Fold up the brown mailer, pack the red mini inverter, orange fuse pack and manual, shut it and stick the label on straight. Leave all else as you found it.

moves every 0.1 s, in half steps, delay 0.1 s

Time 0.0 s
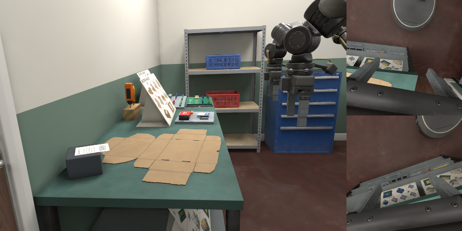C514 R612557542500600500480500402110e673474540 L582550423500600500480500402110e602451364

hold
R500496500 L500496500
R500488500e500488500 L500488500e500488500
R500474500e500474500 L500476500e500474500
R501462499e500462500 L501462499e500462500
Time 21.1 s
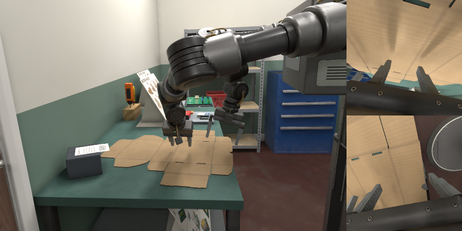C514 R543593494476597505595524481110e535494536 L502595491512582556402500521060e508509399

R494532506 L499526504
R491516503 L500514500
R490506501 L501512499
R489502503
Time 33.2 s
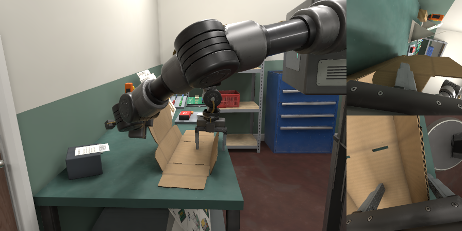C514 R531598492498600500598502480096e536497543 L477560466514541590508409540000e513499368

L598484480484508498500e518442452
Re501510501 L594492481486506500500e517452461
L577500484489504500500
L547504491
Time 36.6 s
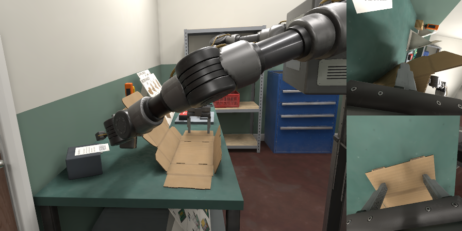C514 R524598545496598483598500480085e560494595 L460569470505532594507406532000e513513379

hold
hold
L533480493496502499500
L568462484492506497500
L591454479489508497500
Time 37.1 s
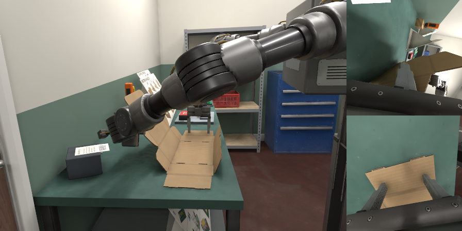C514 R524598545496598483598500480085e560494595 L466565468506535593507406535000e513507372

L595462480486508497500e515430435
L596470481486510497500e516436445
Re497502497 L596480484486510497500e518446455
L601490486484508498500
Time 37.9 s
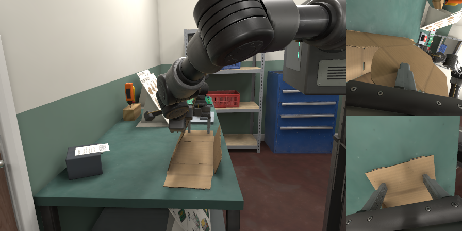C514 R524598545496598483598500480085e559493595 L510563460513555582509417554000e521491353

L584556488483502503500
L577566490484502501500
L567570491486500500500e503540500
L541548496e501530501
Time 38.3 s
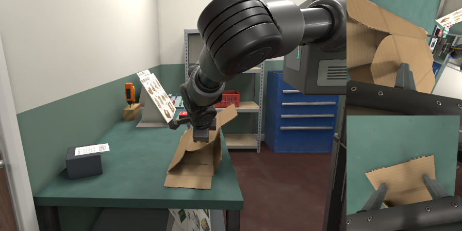C514 R524598545496598483598500480085e559493595 L523574458512563577511423562000e522496352

L510512499e501508499
L470468507504502499500
L436436512511502497500
L409428516517500497500
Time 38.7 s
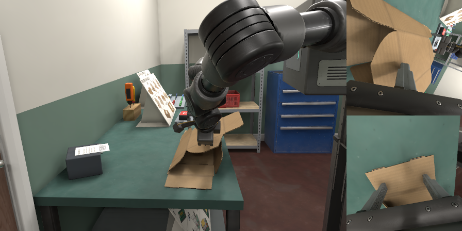C514 R524598545496598483598500480085e559493595 L517568459513559579510420559000e523495351

L398434518518500496500
L394450520518500496500
L391466517520500497500e480502531
L388486506518498499500e481514532
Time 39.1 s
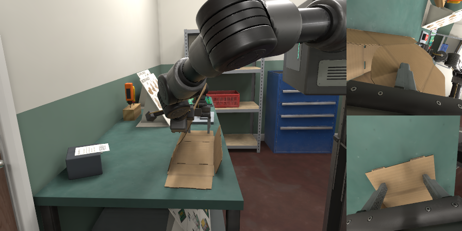C514 R524598545496598483598500480085e559493595 L498559462514549586508413548000e520493355

L388500489514496500500
L399514468508494500500
L413524448501494501500
L436536426489498503500
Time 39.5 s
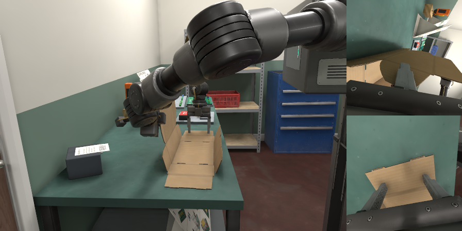C514 R524598545496598483598500480085e559493595 L477561455512543589507410543000e518498359

L454546413476500504500
L474560428470500504500
L491576456467502504500
L504596490465502504500
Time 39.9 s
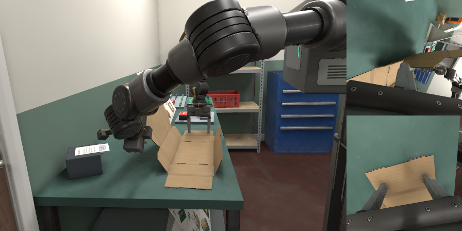C514 R524598545496598483598500480085e559493595 L471573441511559580510420559000e516495361

L513606513465502504500
L518596519469502502500
L511566514477502503500
L507536507487500501500
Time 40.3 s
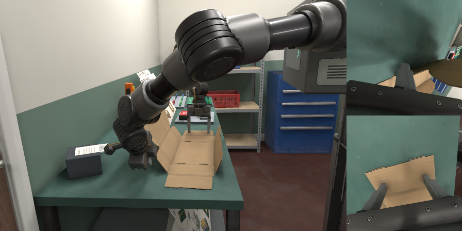C514 R524598545496598482598500480085e559493595 L474591443511575565513434574000e512499371

hold
hold
hold
L501504530497500500500
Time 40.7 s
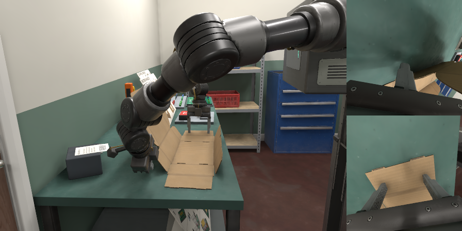C514 R524598545496598483598500480085e559493595 L474593443510576564513435575000e512499372

L505504551
L518496541499498504500
L528488515497494508500
L537486492496490513500
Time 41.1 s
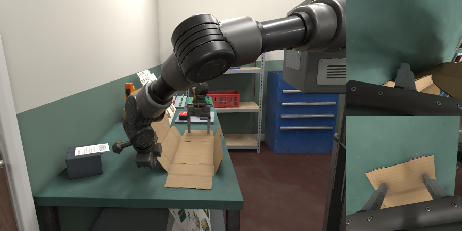C514 R524598545496598482598500480085e559493595 L479592450505578562513438577000e512498373

L541486485494490517500
L547490488491488520500
L548492495488486522500
L547494505486484522500e510498479
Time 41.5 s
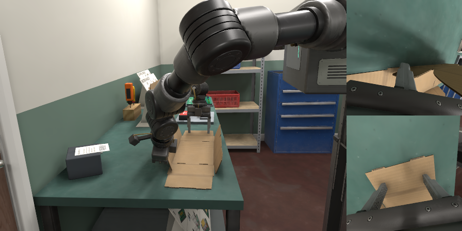C514 R524598545496598483598500480085e559493595 L487589447489581557514444582000e516494362

L545492512481482524500e503508494
L539492520479482521500
L534492529476484518500
L528492540473484515500
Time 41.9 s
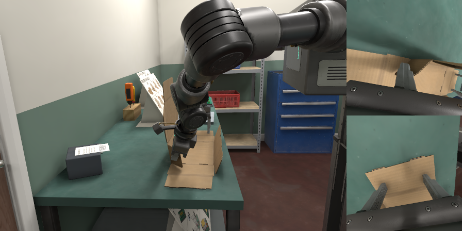C514 R524598545496598483598500480085e559493595 L496587450470585543511459590000e514494367

L521492547473484512500
L512496550472484508500
L504500552474484505500
L496504554480484503500
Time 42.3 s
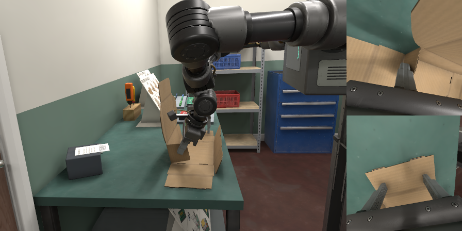C514 R524598545496598483598500480085e559493595 L499586459460589522503477597000e506489396

L492510555486486500500
L487518552493486498500
L480524551500488497500
L471528545503490497500
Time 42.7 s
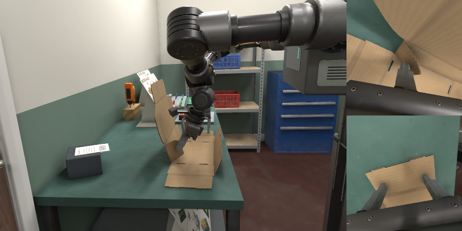C514 R524598545496598483598500480085e559493595 L496590471458590514492482598000e506491414

L470530538504490499500e504522530
L480520522
L494504506503496500500
L516482476509486497500
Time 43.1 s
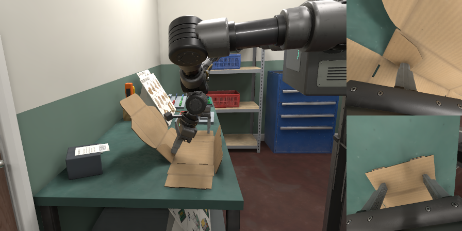C514 R524598545496598482598500480085e559493595 L493593475458590514488480597000e506494418

L530466448516476493500
L525464431524474493500
L515476427528476492500
L518488427526478486500
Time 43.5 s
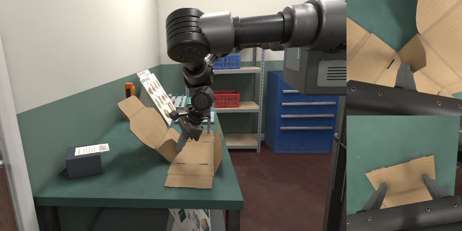C514 R524598545496598482598500480085e559493595 L498586462459589521471466590000e506491399

L531498428519478482500e516498393
L549506433510476476500e515498421
L560510436505476470500e516502434
L566512436503476469500e518504435
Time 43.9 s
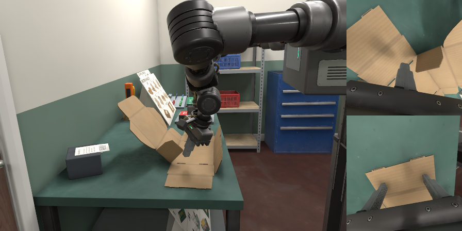C514 R524598545496598482598500480085e559493595 L509587445473593523448466578000e509492380

L566512433503476469500e521500432
L567512437503476469500
L571512447503476469500
L577514467503476469500
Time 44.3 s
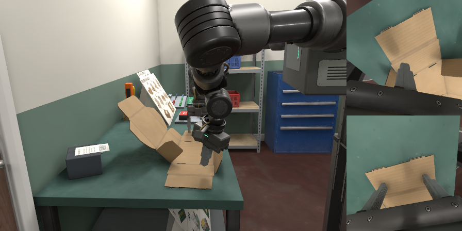C514 R524598545496598483598500480085e559493595 L522589434488597522431476568000e514493366

L578516488503478469500
L572514511502480473500
L555510530502486479500e485512534
L526506544502492487500
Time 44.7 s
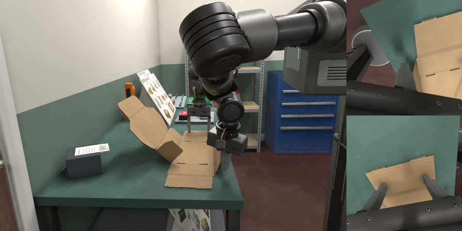C514 R524598545496598483598500480085e559493595 L537592434503597523418489556000e514497367

L497500548500496494500
L464494532499496499500
L442492515499494499500
L431498515500492497500
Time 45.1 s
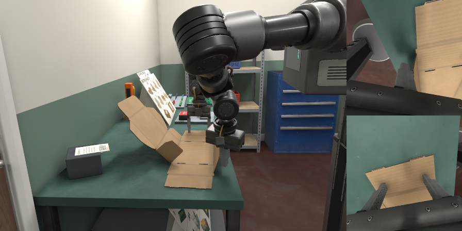C514 R524598545496598483598500480085e559493595 L531590441504597523415491552000e511495373

L430502517500490497500
L435500527500486497500
L444496540500482497500e487488532
L461492552499480496500
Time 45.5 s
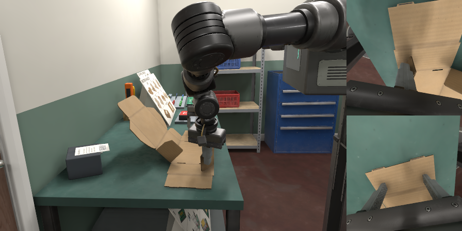C514 R524598545496598483598500480085e559493595 L518590447505597524410494543000e510493376

L481488561499480496500
L499490565499480496500
L513496565499480496500
L526506561500480494500
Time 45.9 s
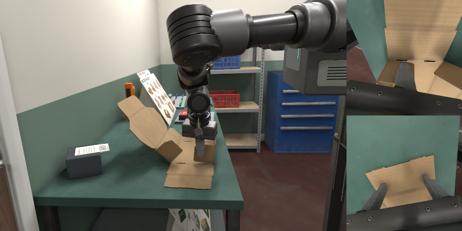C514 R524598545496598483598500480085e559493595 L519589459505597523405497531000e507493389

L536514557500480494500
L543520547500482497500
L549522536500484497500e498522547
L532514519500490497500
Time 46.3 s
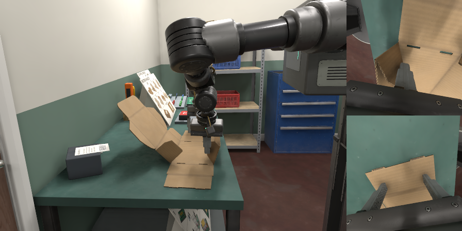C514 R524598545496598483598500480085e559493595 L529592469504597524401500517000e506498400

L507500504
L476466487
L454432473500500500540
L458410466
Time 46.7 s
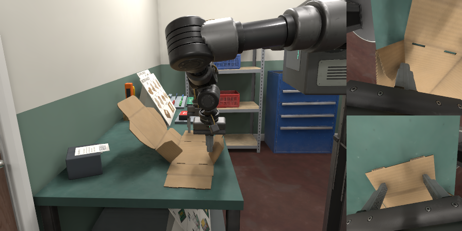C514 R524598545496598483598500480085e559493595 L524586466504597524401500516000e506492396

L472404466499500499540
L465430464490500498540e506430472
L441458460482500498540e506442497
L416486454473502498540
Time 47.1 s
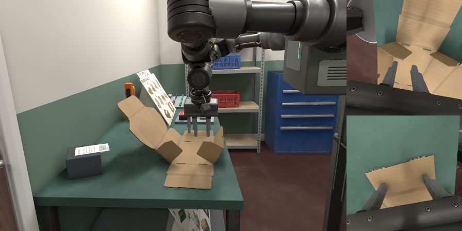C514 R524598545496598483598500480085e559493595 L516570458504598518401502516046e507478390

L404500451470502498540
L417504458476500498540
L438504471482500501535
L465502484489500500500
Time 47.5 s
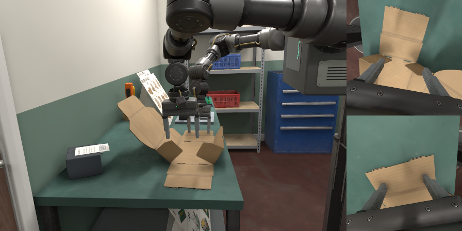C514 R524598545496598483598500480085e559493595 L499570449506600501401505516104e507475395

hold
L497502500499500501500
hold
hold
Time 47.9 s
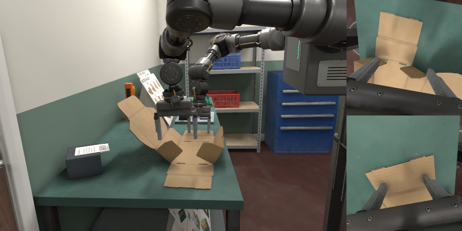C514 R524598545496598483598500480085e559493595 L498570448505600499401505516110e507474396

hold
hold
hold
L499502501
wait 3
L492518541499500493500
L489534572497500486500
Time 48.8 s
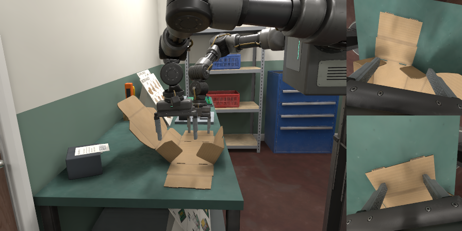C514 R524598545496598483598500480085e559493595 L497573453509600499402509516110e506476399

L493532565496500484500
L504518533497500486500
L515508510
L521504499500500497500e500496497
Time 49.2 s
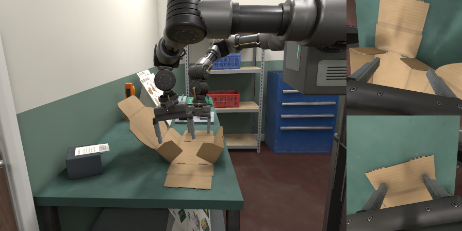C514 R524598545496598482598500480085e559493595 L498576460517599497403517516110e506481410

L524500496
L531502498499500501500
L533504496500500500500
L533504496
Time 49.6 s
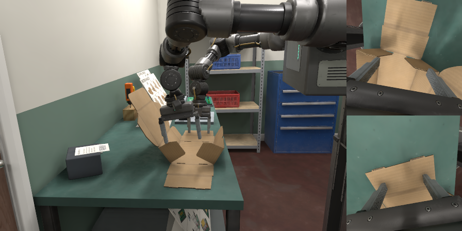C514 R524598545496598482598500480085e559493595 L504576459515599497402515516110e506479408

L531506495500500494500
L531508495497500491500
L527510496497500491500
L523510497
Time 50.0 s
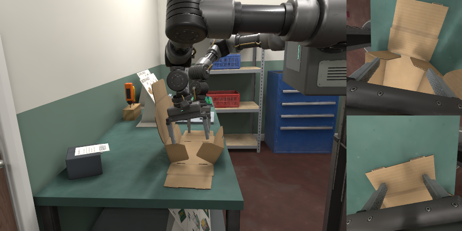C514 R524598545496598483598500480085e559493595 L511576457518598496403518515110e506481406

L516514499503500506500
L507516502504500516470
L496518501503500514500
L487520501501500510460
